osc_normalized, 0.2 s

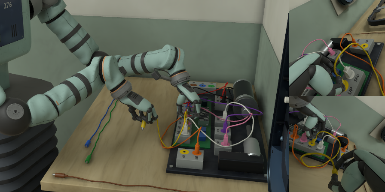R 467 123 930, 1 26 -97, 100 -8 -1, 2, tips 14 28 90, 18 47 92, 5 38 53. L 561 230 911, -5 -25 -97, -98 20 0, 0, tips 15 -30 90, 16 -48 91, 6 -36 62. Base. Camera 896 -853 1484, -37 84 -40, 91 41 1

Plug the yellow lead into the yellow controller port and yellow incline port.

[0.000, 0.000, 0.000, 0.000, 0.000, 0.000, 1.00, 0.000, 0.000, 0.000, 0.000, 0.000, 0.000, 0.000, 0.000, 0.000, 0.000, 0.000, 0.000, 0.000, 0.000, 0.000, 0.99, 0.000, 0.000, 0.000, 0.001, 0.001, 0.009, 0.000, 0.000, 0.000, 0.000, 0.000, 0.000]
